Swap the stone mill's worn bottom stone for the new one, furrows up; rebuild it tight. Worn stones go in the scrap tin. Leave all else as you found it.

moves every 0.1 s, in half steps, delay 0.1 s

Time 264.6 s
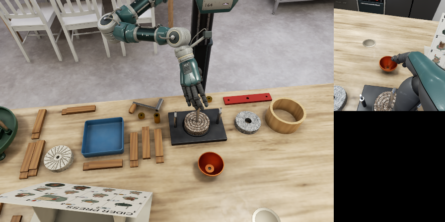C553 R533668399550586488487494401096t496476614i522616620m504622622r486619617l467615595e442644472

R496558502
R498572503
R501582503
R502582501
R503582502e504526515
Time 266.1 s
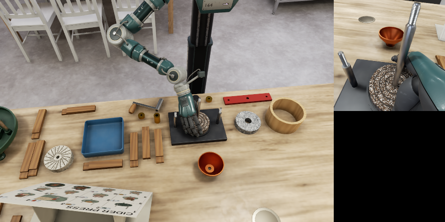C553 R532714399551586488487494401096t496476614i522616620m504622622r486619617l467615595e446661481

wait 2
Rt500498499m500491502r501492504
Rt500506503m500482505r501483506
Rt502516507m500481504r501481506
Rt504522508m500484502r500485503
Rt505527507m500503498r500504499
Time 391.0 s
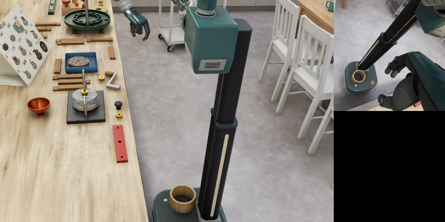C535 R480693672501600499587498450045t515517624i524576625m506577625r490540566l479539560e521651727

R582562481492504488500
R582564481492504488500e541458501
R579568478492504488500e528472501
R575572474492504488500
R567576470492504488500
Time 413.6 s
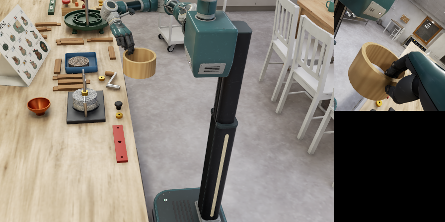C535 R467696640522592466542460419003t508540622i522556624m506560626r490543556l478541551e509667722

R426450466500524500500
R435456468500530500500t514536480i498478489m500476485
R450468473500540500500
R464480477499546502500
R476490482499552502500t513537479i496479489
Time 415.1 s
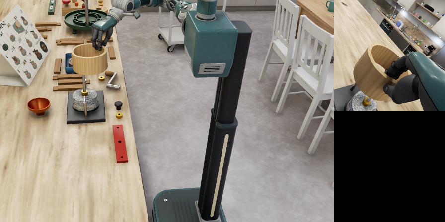C535 R439686626477592468440461430004t512539623i524557625m505559625r490543556l478541551e512662724

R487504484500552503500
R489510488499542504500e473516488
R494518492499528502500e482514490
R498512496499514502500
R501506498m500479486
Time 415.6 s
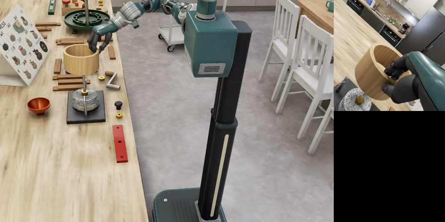C535 R436690623468592477420461455004t516538624i526558625m505557625r490543556l478541551e505667721

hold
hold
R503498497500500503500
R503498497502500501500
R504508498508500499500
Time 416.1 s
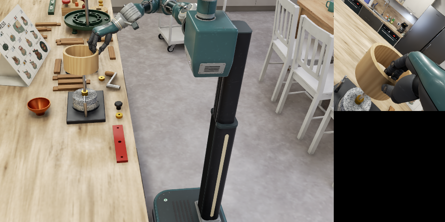C535 R435690623467592477420460455004t516538624i526558625m505557625r490543556l478541551e505667721

R504520501514500499500
R504544501
R503564500504500501500i493477488
R504578498
R503582497
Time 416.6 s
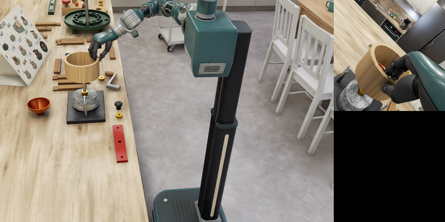C535 R436701624468593484420464452004t516538624i525558625m505557625r490543556l478541551e504670720

R503584497i494475487
R503582497
R504572498
R504564498
R503556497t506538479m500481488
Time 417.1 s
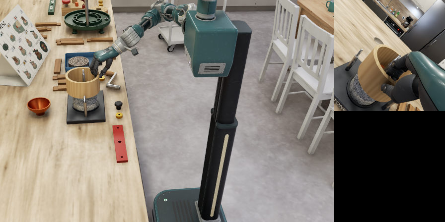C535 R436722624468593484420464452004t517539624i524558625m505556624r490543556l478541551e506678719

R501552498e503514497
R501544498
R501534498499500502500
R503518497
hold
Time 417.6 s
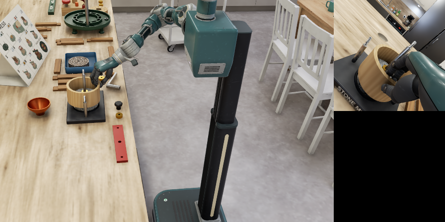C535 R436734624468593484420464452004t517538624i524558625m504556624r490543556l478541551e507682717

hold
hold
Rt505538478i495474486m501482488
R503498500
R507498495502500501500
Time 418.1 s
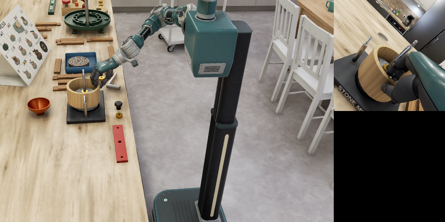C535 R436734624468593484420464452004t517538624i524558625m505556624r490543556l478541551e507683717

R512500489504500498500
R513500485
R509500489
hold
hold
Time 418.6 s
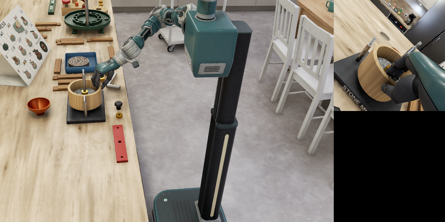C535 R437735622469594485419466451004t516538624i524558625m505556624r490543556l478541551e506684716

Rt504538479
hold
hold
R503496497
hold
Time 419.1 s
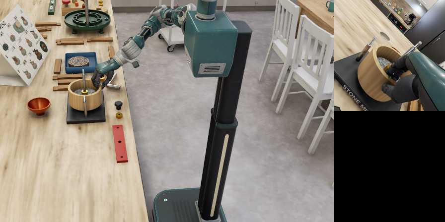C535 R437735622469594486419466451004t516538624i524558625m505557624r490543556l478541551e506684716

hold
hold
R506504502496500505500
R509512505494500508500
R512516508494502508500
R510516503495500509500
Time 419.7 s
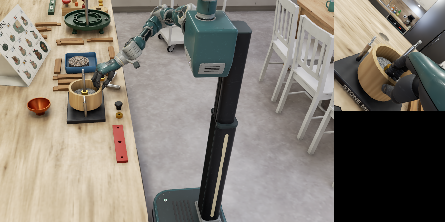C535 R438736623467593484420464452004t516538624i523558625m505557624r490543556l478541551e507684717

R506514500
R500512497
R497504495
R495500493
R495498493501500498500
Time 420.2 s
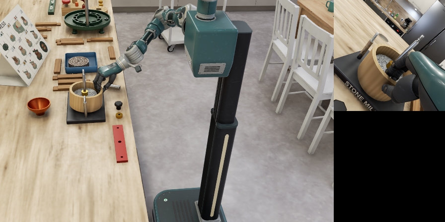C535 R438740623464592482421460453004t516538624i523558625m505557624r490543556l478541551e510687717

R495498496502500494500t504537479
R497498495504500493500
R498498496504500493500
hold
R503498497501500498500
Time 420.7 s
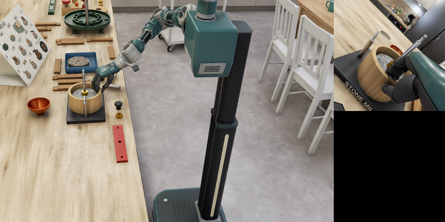C535 R437740623469594484419466452004t515538624i523558625m505557624r490543556l478541551e507686716

R504498498
hold
hold
R503500497t501520492i498486494m500490495
Rt500501500i500499500m500499500
Rt500499500i500501500m500501500
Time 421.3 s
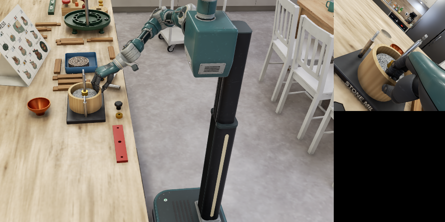C535 R437740623470594485419467452004t515538624i524558625m505557624r490543556l478541551e506686716

Rt500498500i499501500m500501500
Ri499501499m500502499
Rt500498499i500502499m500502499
Rt500490500i500508500m500509500r500499502l500500502
Rt500484500i500515500m501514501r500498506l500499503
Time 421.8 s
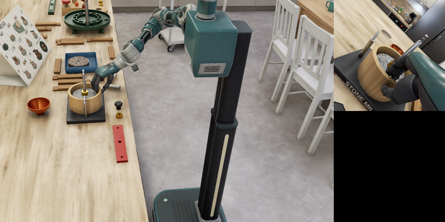C535 R437740622470594485419466452010t515535624i523561625m505560624r490543556l478541551e506686716

Rt500487501i500511500m501510501r500499505l501498506
Rt500494501i500504500r500499503
Rt500499500r500500502l500500503
Rr500500502l500500502
Rr500500502l500500502
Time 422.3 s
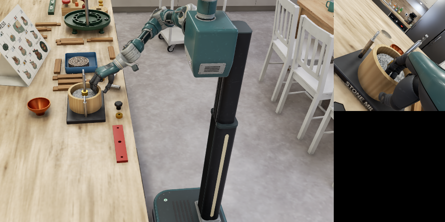C535 R437740622470594485419466452036t515521624i523573625m506572625r490541563l478540557e506686716

Rr500500502
Rr500500502
hold
Rr500499501
R503488500r500499501
R503468500
R503440500
R501414498
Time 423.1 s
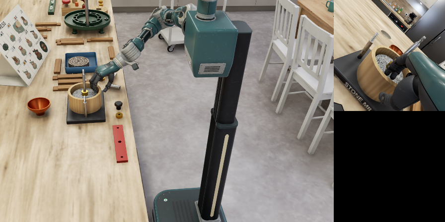C535 R437737623470594485419466452036t515521624i523572625m506572625r490540566l479539559e506685716

R503400497
R503396497
R503408497501500498500
R504430498
R503458497
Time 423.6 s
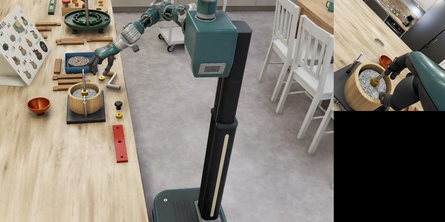C535 R437714623470594485419466452036t515521624i523572625m506572625r490540566l479539559e504676718

R503482497
hold
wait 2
Rt500496501i500505501m500497498
Rt500486502i498516502m499483487
Rt500475501i496526501m499474469
